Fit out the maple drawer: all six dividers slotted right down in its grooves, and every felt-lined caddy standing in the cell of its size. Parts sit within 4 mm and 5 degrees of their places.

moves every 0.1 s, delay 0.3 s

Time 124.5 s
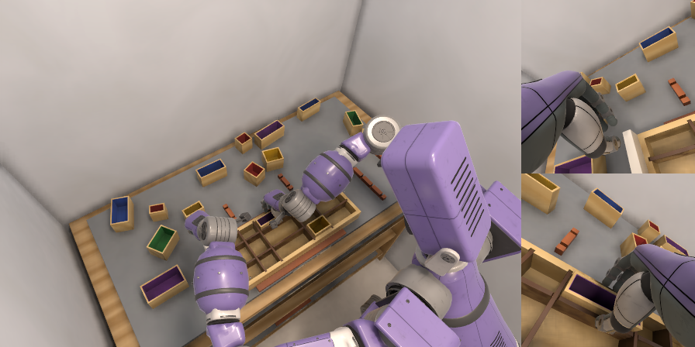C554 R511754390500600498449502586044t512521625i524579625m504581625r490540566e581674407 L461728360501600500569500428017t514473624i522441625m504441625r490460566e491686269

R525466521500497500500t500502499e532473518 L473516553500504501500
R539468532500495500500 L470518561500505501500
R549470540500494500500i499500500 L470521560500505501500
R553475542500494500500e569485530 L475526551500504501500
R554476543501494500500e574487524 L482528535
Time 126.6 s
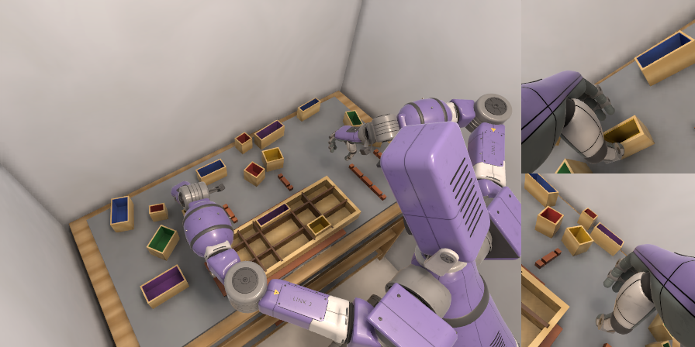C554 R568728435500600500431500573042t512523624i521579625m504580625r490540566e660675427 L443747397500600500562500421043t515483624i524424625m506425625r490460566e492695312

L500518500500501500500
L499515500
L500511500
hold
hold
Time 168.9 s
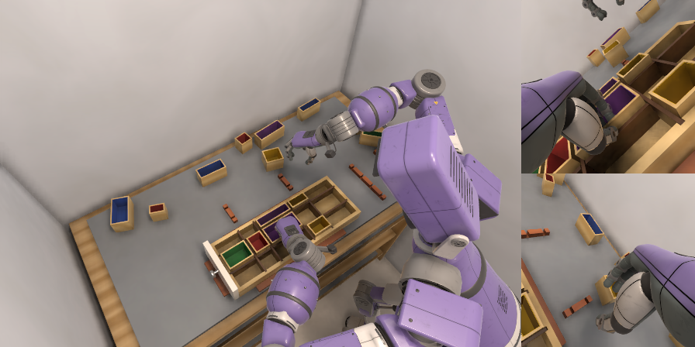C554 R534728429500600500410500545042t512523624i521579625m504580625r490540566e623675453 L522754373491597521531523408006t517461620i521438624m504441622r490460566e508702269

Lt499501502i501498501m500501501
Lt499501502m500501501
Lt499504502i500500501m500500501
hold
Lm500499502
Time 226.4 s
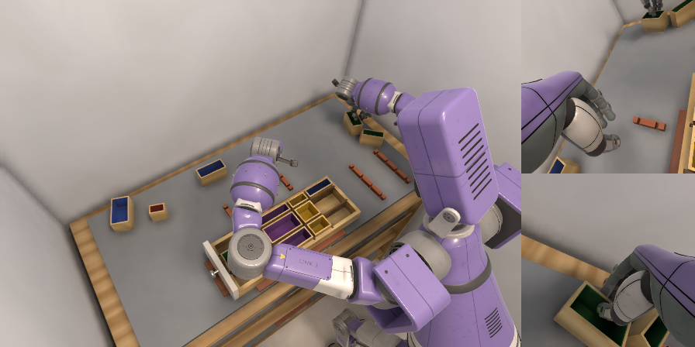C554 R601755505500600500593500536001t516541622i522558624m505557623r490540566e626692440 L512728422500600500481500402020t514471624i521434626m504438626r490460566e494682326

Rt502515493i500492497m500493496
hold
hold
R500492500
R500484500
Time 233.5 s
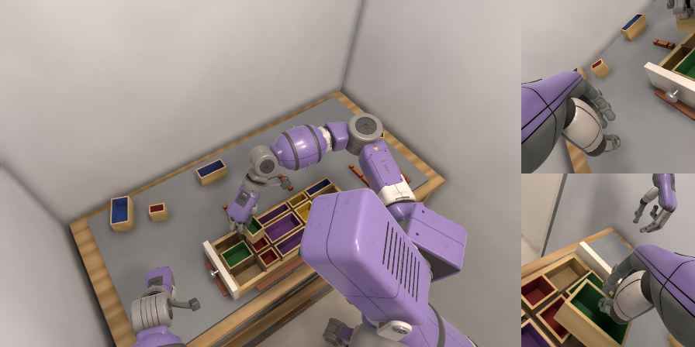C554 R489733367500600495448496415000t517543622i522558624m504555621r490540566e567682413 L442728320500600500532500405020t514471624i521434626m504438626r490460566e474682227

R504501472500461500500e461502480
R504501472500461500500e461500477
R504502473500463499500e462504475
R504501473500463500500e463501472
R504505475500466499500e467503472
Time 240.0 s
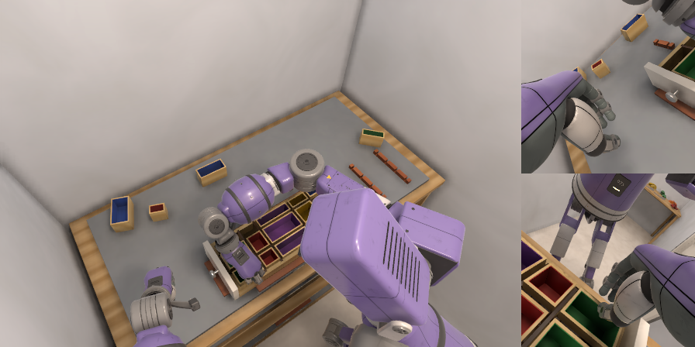C554 R494743340506600499568495427007t516538623i523561625m506560624r490540564e534690393 L442728319500600500532500405020t514471624i521434626m504438626r490460566e474682227

R534494542500533500500
R535502542500533500500
R534503543500533500500e577503526
R534503544500533500500e577501517
R534502543500534500500
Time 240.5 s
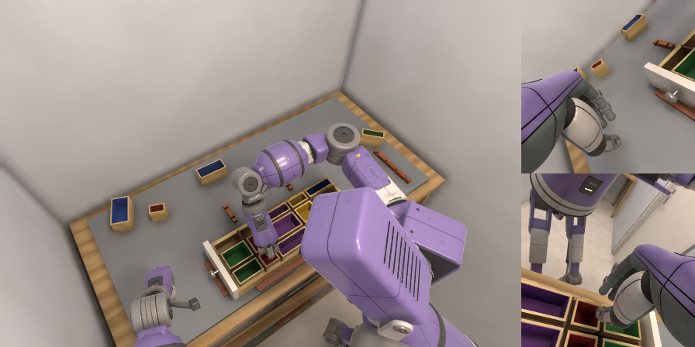C554 R509736359504600497524496403017t515531624i523563626m506563625r490540566e564687412 L442728320500600500532500405020t514471624i521434626m504438626r490460566e474682227

R534501543500533500500
R535503543500533499500
R535503544501533499500
R535503543501534500500
R533502542501532500500
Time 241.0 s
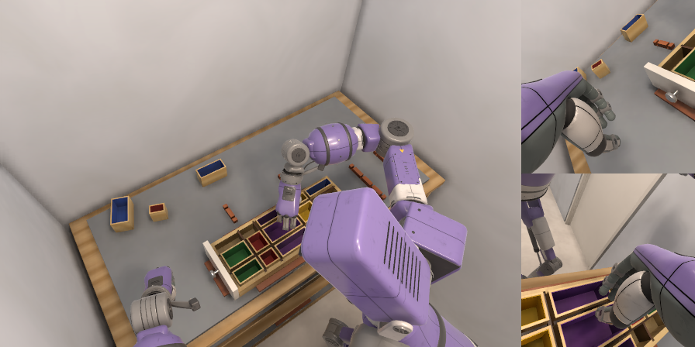C554 R527737381501600495466496406017t515531624i523563626m506563625r490540566e604689416 L442728319500600500532500405020t514471624i521434626m504438626r490460566e474682227

R533502542501533499500e553509475
R533503542501533499500e547510473
R534503542501533500500e543509472
R534502543501533500500e537505472
R534503543501533499500e532504473
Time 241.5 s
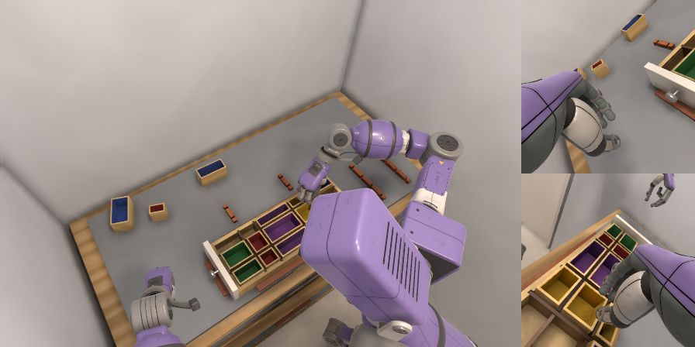C554 R544739403499600496419497441017t515531624i523563626m506563625r490540566e633693404 L442728319500600500532500405020t514471624i521434626m504438626r490460566e473682227

R534503543501533499500e526503475
R534503543501533499500e523501476
R534502543501533499500e519499479
R534502543501533499500e513498484
R533502543501533499500e511497486
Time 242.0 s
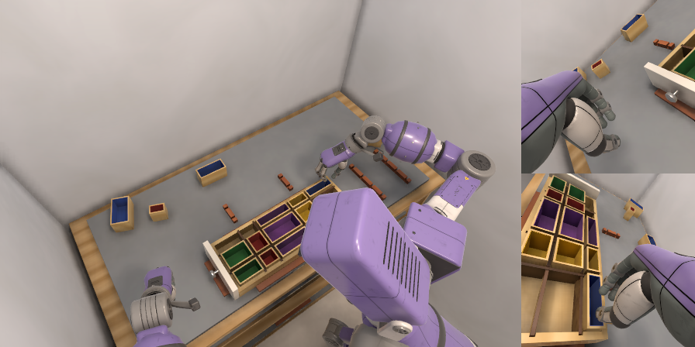C554 R562740424498600498400498496017t515531624i523563626m506563625r490540566e649695390 L442728319500600500532500405020t514471624i521434626m504438626r490460566e474682227

R533503542501533499500
R534502543501534499500
R534502543501533499500
R534503543501534499500e499494502
R533503543500533499500e497497505
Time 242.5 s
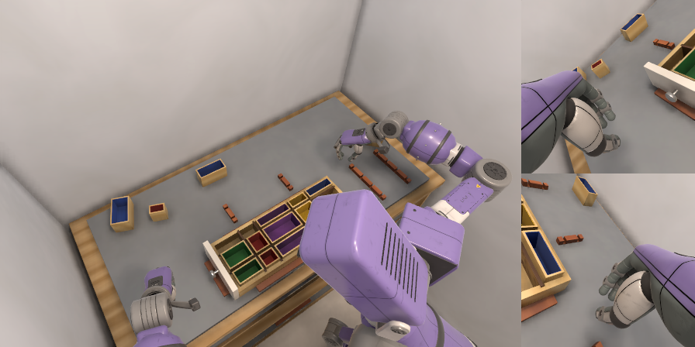C554 R580741446499600499415499552017t515531624i523563626m506563625r490540566e654693383 L442728320500600500532500405020t514471624i521434626m504438626r490460566e473682227

R532503542500533499500e495496507
R533504543500533499500e492495510
R532503543501533499500e488496515
R531503542501532499500e485497518
R528506538500529499500e484500518
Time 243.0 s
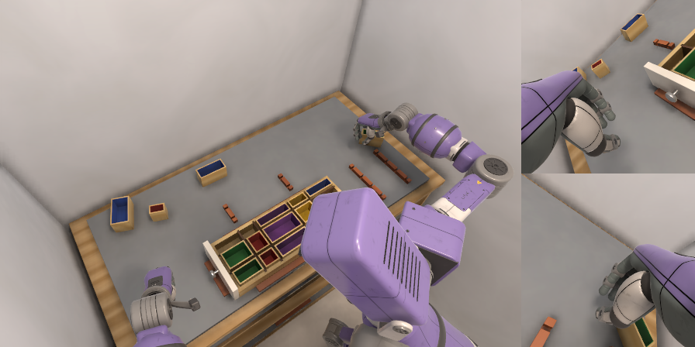C554 R598742468499600499459500591017t515531624i523563626m506563625r490540566e652690386 L442728319500600500532500405020t514471624i521434626m504438626r490460566e474682227

R525508532500526499500
R516509523500518499500
R510511514500511499500
R503507506
hold
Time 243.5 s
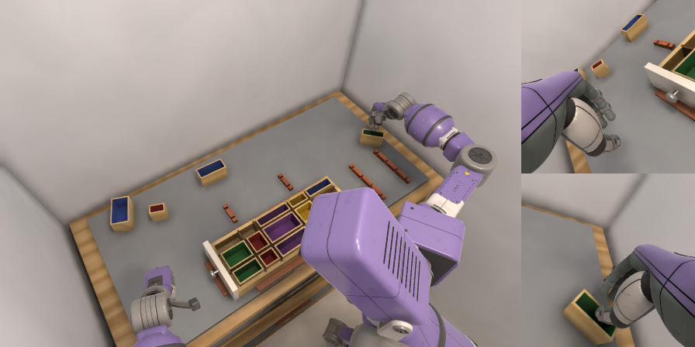C554 R612745486499600499505501600017t515531624i523563626m506563625r490540566e645690394 L442728320500600500532500405020t514471624i521434626m504438626r490460566e474682227

R500501500
hold
R500501500
R499503500
R499507499501500499500
R500513500
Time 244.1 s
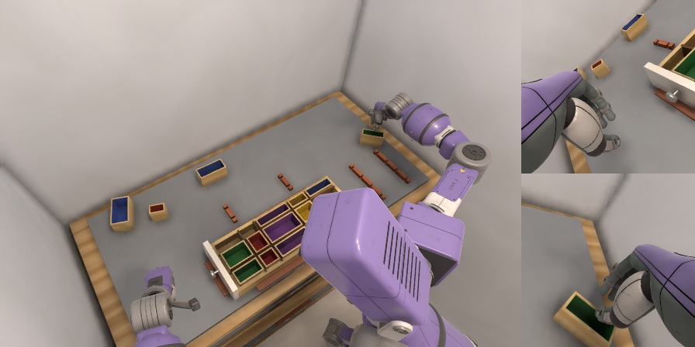C554 R613747487500600500509500600017t515531624i523563626m506563625r490540566e644690395 L442728319500600500532500405020t514471624i521434626m504438626r490460566e474682227

R501517500
R500517500
R500514499
R500507500
R500502500
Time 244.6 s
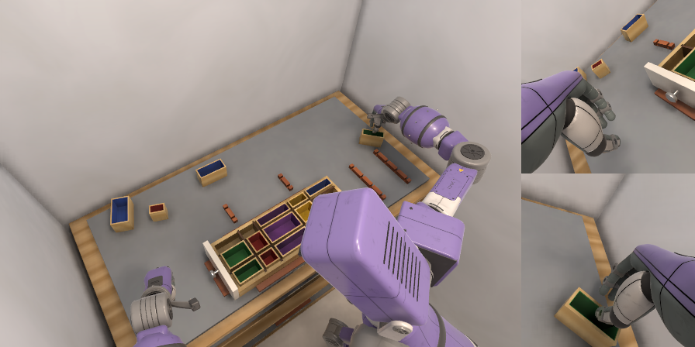C554 R613753487501600500509500600017t515531624i523563626m506563625r490540566e643690396 L442728319500600500532500405020t514471624i521434626m504438626r490460566e474682227

hold
hold
Rt500506500i498497500m498496500
Rt502515496i498493498m499493497
Rt502516495i499493498m499493497
Rt503515494i499493497m500493496
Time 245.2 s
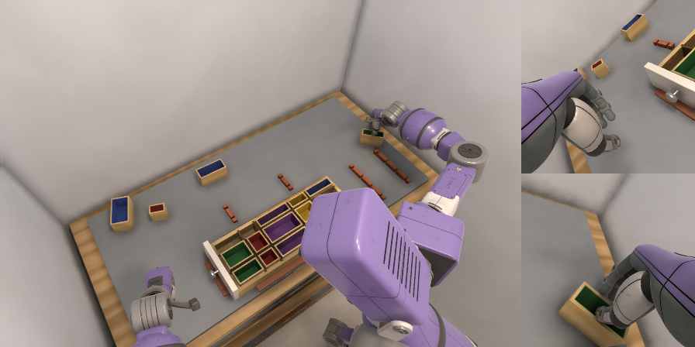C554 R613755487501600500509500600016t515531624i523563626m506563625r490540566e643690396 L442728319500600500532500405020t514471624i521434626m504438626r490460566e474682227

Rt502515493i499493497m499493496
Rt502516492
Rt502516492m500493496
Ri500492497
Rt501514493i500491497
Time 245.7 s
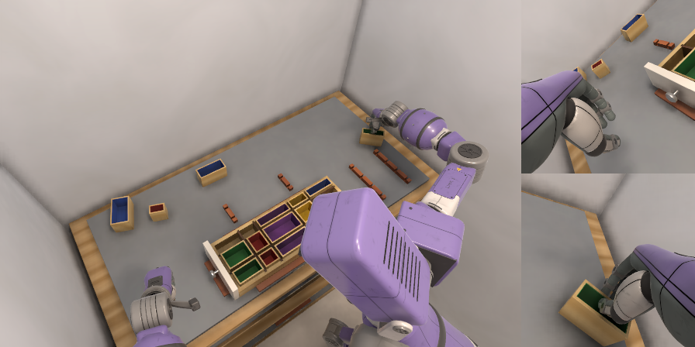C554 R613755487501600500509500600000t517543621i521558624m504556622r490540566e643690396 L442728319500600500532500405020t514471624i521434626m504438626r490460566e474682227

hold
hold
R500492500
R499482500
R496468497500499500500
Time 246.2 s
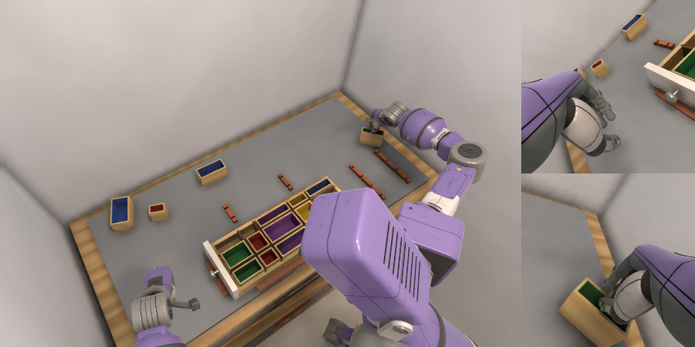C554 R613755487501600500509500600000t517544621i522559625m504556622r490540566e643690396 L442728319500600500532500405020t514471624i521434626m504438626r490460566e474682227

R490461491500498500500e507497493
R477461479500495500500e509499491
R463468468500493501500
R453481460500491501500
R449492456500491500500
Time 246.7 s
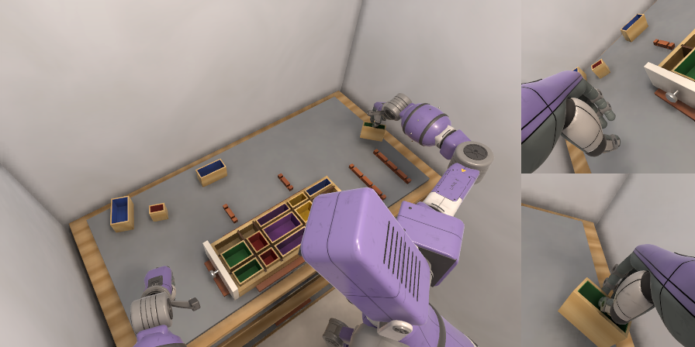C554 R610742485501600501507499600000t517544621i522559625m504556622r490540566e646689394 L442728320500600500532500405020t514471624i521434626m504438626r490460566e474682227

R449498456500491500500e499501501
R447500455500490501500e496503504
R449500456500490501500e493502507
R450500455500490501500e488501511
R449499456500491501500e484500515
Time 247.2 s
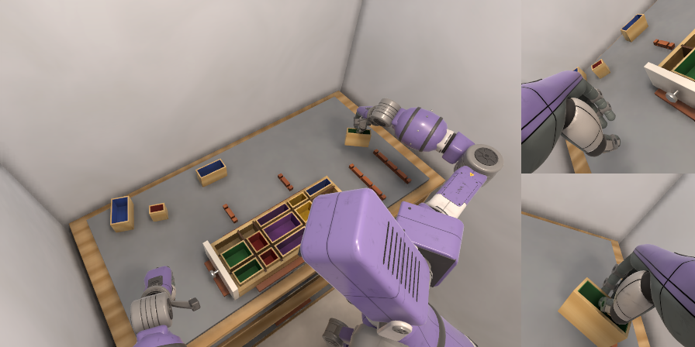C554 R585735464500600502491498600000t517544621i522559625m504556622r490540566e647688392 L442728319500600500532500405020t514471624i521434626m504438626r490460566e474682227

R449500456500491501500e478502519
R449500456499490500500
R448499456500490501500
R449500456500490501500
R450500456500491501500
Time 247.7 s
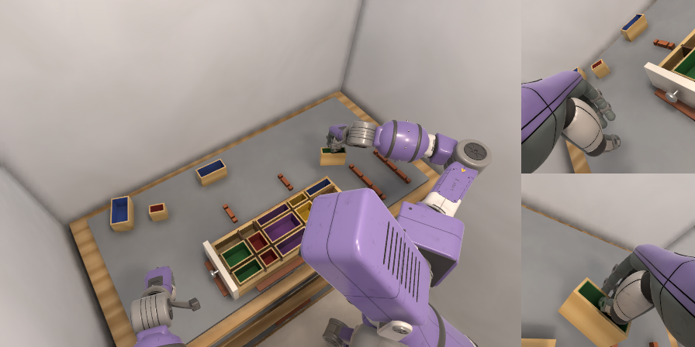C554 R559735441499600503475497597000t517544621i522559625m504556622r490540566e638689400 L442728319500600500532500405020t514471624i521434626m504438626r490460566e474681227

R449499456500491501500
R448499456500490501500
R449499456499490501500
R448499455500490501500
R449499456500491501500e433502508
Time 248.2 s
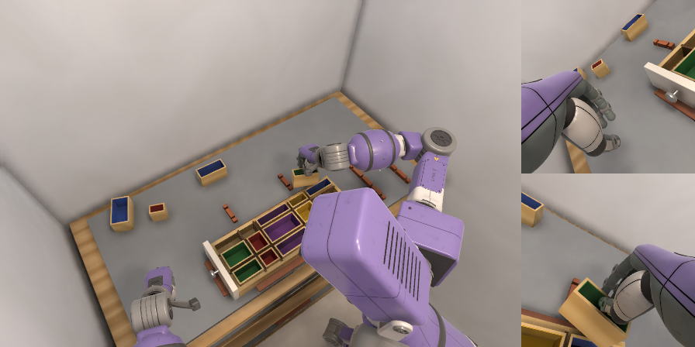C554 R532734419497600503459496591000t517544621i522559625m504556622r490540566e615691413 L442728319500600500532500405020t514471624i521434626m504438626r490460566e474682227

R449499456500491501500e434500503
R449499456500490501500e433500496
R449500456500490501500e434502490
R449499456500490501500e438501486
R450500456500490501500e441502481
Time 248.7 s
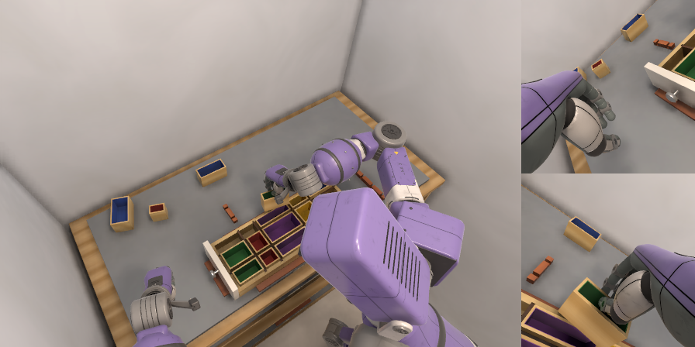C554 R505734396495600502444495583000t517544621i522559625m504556622r490540566e581692416 L442728320500600500532500405020t514471624i521434626m504438626r490460566e474682227

R453502459500491501500e449502480
R460505465500493501500
R471508475500495501500
R483509486500497501500
R493507494500498501500
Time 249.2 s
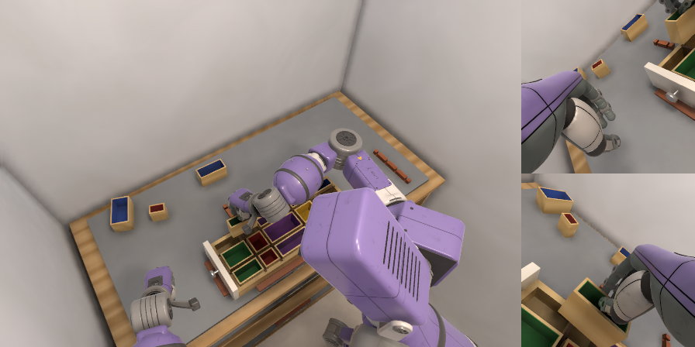C554 R480734375494600502431495573000t517544621i522559625m504556622r490540566e553693407 L442728319500600500532500405020t514471624i521434626m504438626r490460566e474682227

R498503498
hold
hold
hold
hold
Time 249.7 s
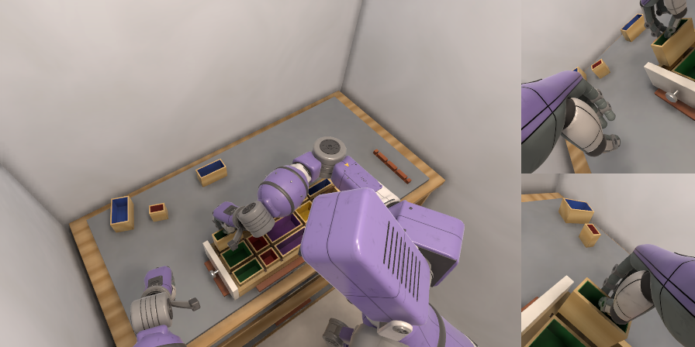C554 R473737369493600502428494570000t517544621i522559625m504556622r490540566e548695405 L442728319500600500532500405020t514471624i521434626m504438626r490460566e474682227

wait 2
R500500501501500499500
R498501502502499498500
R497502502502499498500
R498504501
R499506500
R500507500
R500506500
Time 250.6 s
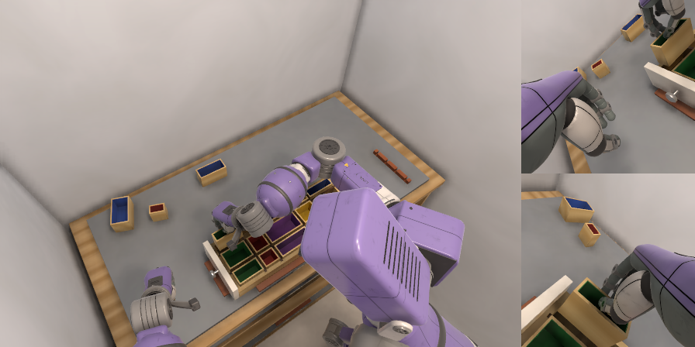C554 R473738370495600504428494569000t517544621i522559625m504556622r490540566e548695404 L442728319500600500532500405020t514471624i521434626m504438626r490460566e474682227

R500505500
R500506500
R500506500
R500506500500500499500
R500506500
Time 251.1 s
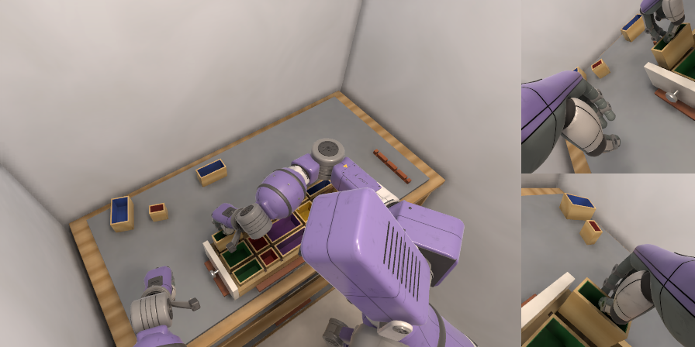C554 R473741370495600504428494569000t517544621i522559625m504556622r490540566e548697404 L442728319500600500532500405020t514471624i521434626m504438626r490460566e474682227

R500506500
R499505500
R497503501
R498503500501500502500
R500505499502500503500e501501501
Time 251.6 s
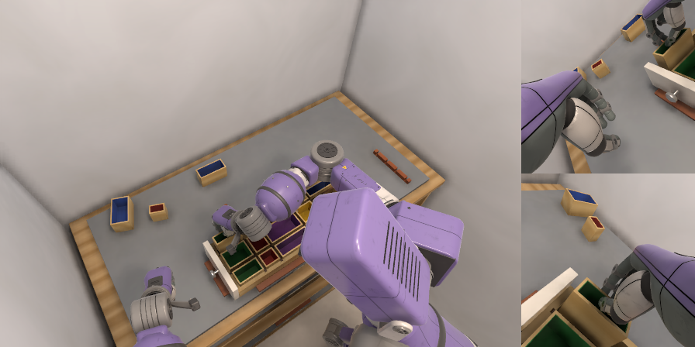C554 R473744370496600504428494569000t517544621i522559625m504556622r490540566e547698404 L442728319500600500532500405020t514471624i521434626m504438626r490460566e474682227

R503506498503500504500e501501501
R503505498503500504500
R504505498502500504500
R502505499
R501506500501500501500
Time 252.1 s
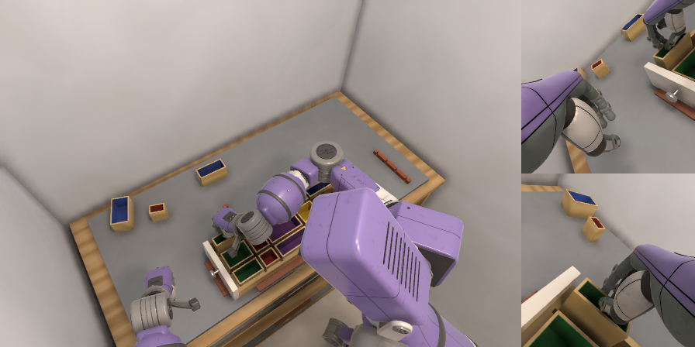C554 R473747370492599507428489568000t518544621i522559625m504556622r490540566e548699404 L442728320500600500532500405020t514471624i521434626m504438626r490460566e474682227

R500506500
R501506499
R501506500
R500506500
R500506500
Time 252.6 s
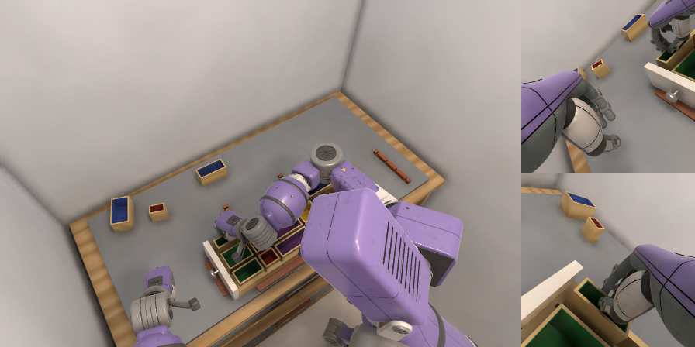C554 R473750370489599509428486568000t518544621i522559625m504556622r490540566e548701404 L442728319500600500532500405020t514471624i521434626m504438626r490460566e474682227

R500506499500500501500
R501506500
R501506500
R500505500
R500503500501500500500
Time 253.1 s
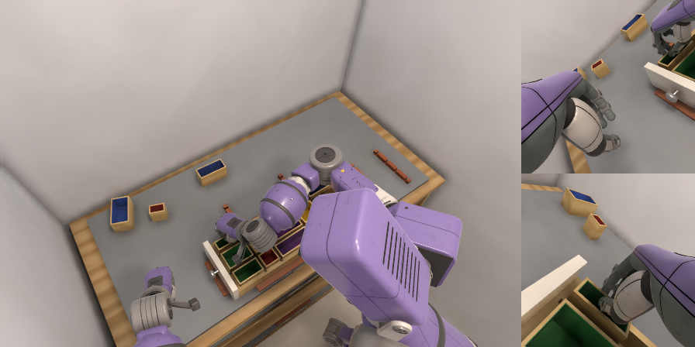C554 R473753369488599509428485568000t518544621i522559625m504556622r490540566e548703404 L442728319500600500532500405020t514471624i521434626m504438626r490460566e474682227

R500501500
hold
hold
Rt498495500i500503500m500504500
Ri499503500
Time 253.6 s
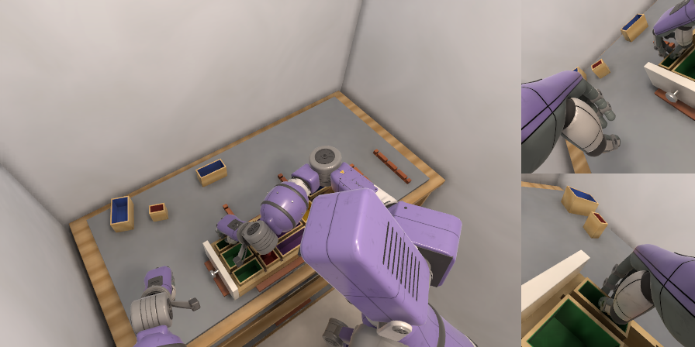C554 R474754369488599510428484568000t518544621i522559625m504556622r490540566e548704404 L442728319500600500532500405020t514471624i521434626m504438626r490460566e474682227

Rt498495500i499504500m501504500
Rt499496500i499503500m500504500
Rt499497501i500503499m500504501
Rt500498502i501504500
Rt501501502i501504500m500501501
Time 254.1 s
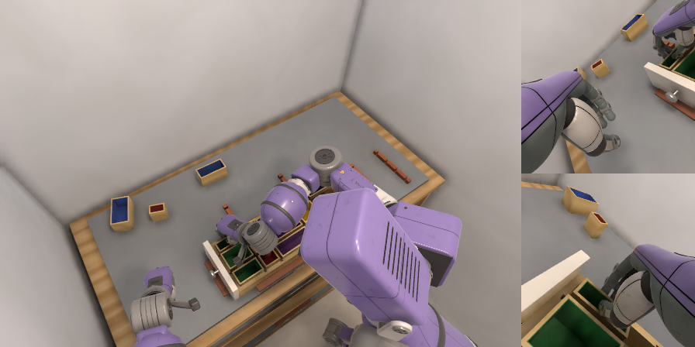C554 R474754369488599510428484568008t516539621i521563625m504561622r490540566e548704404 L442728319500600500532500405020t514471624i521434626m504438626r490460566e474682227

Rt502502502
hold
Rt499500500
Rt498499499
hold
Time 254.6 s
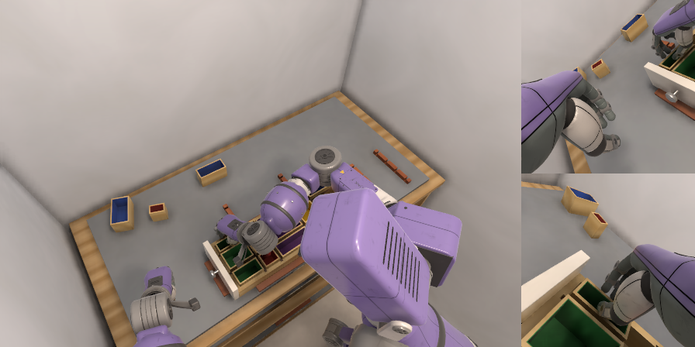C554 R474754369488599510428484568011t517539623i522568624m504563623r490540566e548704404 L442728319500600500532500405020t514471624i521434626m504438626r490460566e474682227

R500499500
R500492500
R500482501
R502471508499499500500t500499500e507482507
R505462517499497499500t499497501i499499501m500499501e516475513
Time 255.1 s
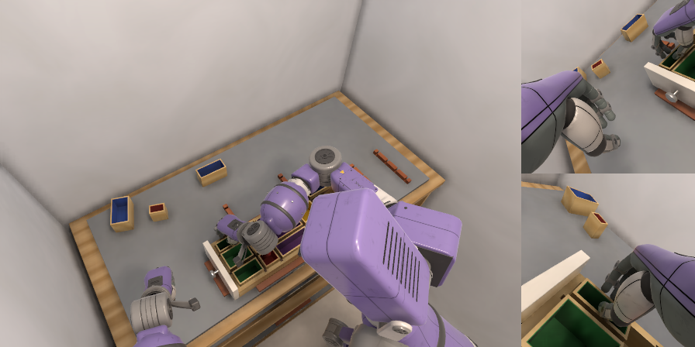C554 R474753369488599510428485568012t515538622i522568624m504563623r490540566e548704404 L442728320500600500532500405020t514471624i521434626m504438626r490460566e474682227

R511456532498494498500t499496502m500498501
R515453545498492496500
R517454552497491496500t499498501m500500501
R517455554497491496500
R517456555497490496500e543483511
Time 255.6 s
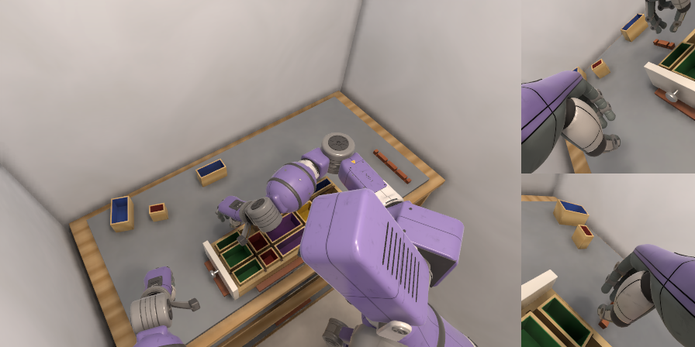C554 R478734381490599507423488563015t514534624i521567625m504562624r490540566e560693411 L442728319500600500532500405020t514471624i521434626m504438626r490460566e474682227

R517458554498490495500m500500501e533482506
R516462551498491496500
R514470543499492496500
R510483533499494497500
R506493521500496498500
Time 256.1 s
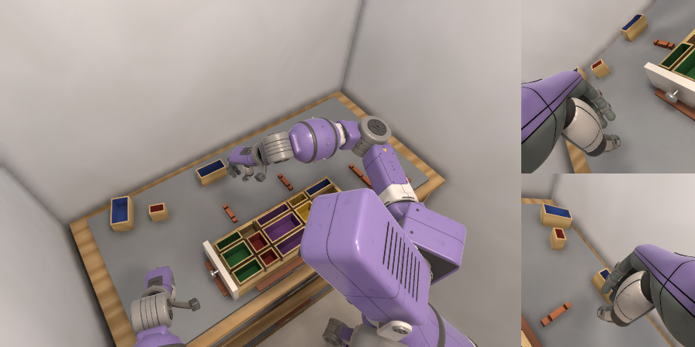C554 R487712408497600501413497550016t514534624i521567625m504562625r490540566e580684416 L442728320500600500532500405020t514471624i521434626m504438626r490460566e474682227

R503500510
hold
hold
R500500500
hold
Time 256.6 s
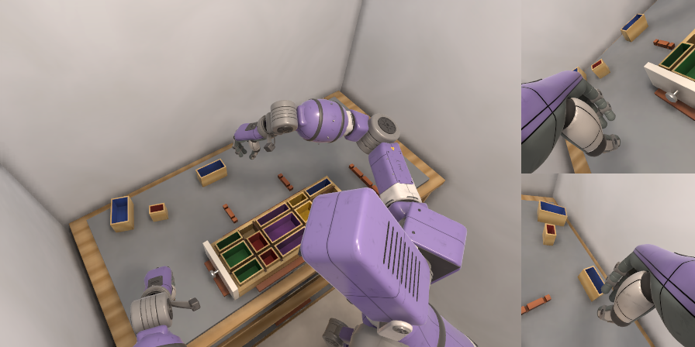C554 R490708418500600500410500544016t514534624i521567625m504562625r490540566e583684416 L442728319500600500532500405020t514471624i521434626m504438626r490460566e474682227

B500501495
B500504487
B500508476
B500512466
B501516456
B501519448
B501521441
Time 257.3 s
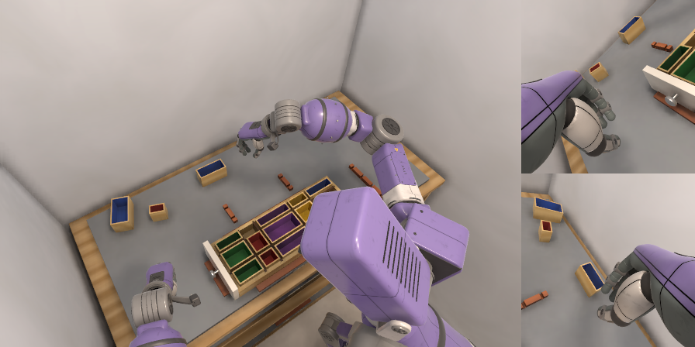C554 R495708420500600500412500548016t514534624i521567625m504562625r490540566e590684414 L443728324500600500528500404020t514471624i521434626m504438626r490460566e469682231

B501523434
B501525428
B502527423
B502529419
B502530416
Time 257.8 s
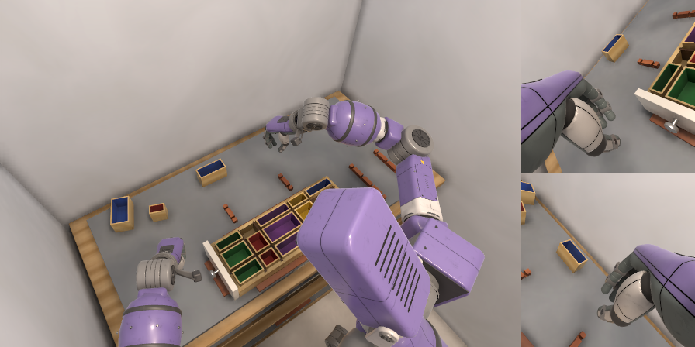C554 R519708427500600500424500565016t514534624i521567625m504562625r490540566e611684400 L448728344500600500507500400020t514471624i521434626m504438626r490460566e453682248

B502529415
B503529414
B502529415
B502529418
B502528423
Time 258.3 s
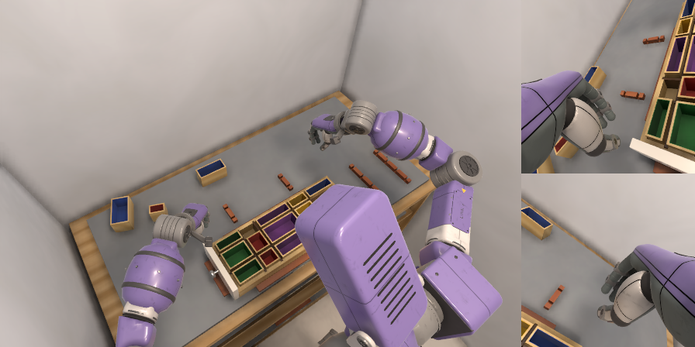C554 R554708428500600500447499585016t514534624i521567625m504562625r490540566e635684375 L462728369500600500478500402020t514471624i521434626m504438626r490460566e439682277

B502527425
B501524430
B501521437
B501519446
B501516454
